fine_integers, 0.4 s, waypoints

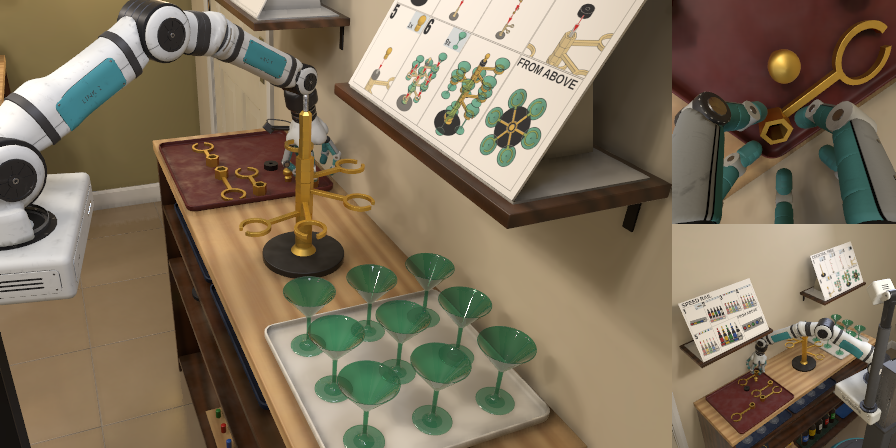R 658 452 909, 19 15 -97, 97 14 21, 70, tips 0 -39 146, 29 -10 147, 26 36 146, -26 36 147, -29 -10 147. Base. Camera 351 -1014 1587, 21 85 -49, 97 -23 4
65790,45243,90855,19953,23371,3661,6951,0,-3864,14647,2894,-961,14705,2639,3600,14636,-2635,3647,14680,-2925,-974,14721,0,0,0

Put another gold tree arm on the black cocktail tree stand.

66008,45799,88963,19950,23366,3675,7012,0,-3867,14714,2941,-993,14712,2602,3569,14664,-2605,3633,14620,-2937,-970,14716,2,12,0
